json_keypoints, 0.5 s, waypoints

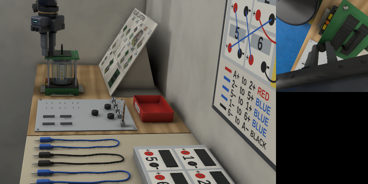R 394 -23 954, 0 0 -100, 69 72 0, 21. Base. Camera 425 -1413 1283, 19 93 -31, 98 -18 7
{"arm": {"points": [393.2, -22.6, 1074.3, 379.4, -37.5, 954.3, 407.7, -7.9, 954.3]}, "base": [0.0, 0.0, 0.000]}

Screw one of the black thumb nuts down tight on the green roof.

{"arm": {"points": [393.4, -22.4, 1074.1, 376.2, -20.5, 954.1, 410.5, -25.2, 954.1]}}
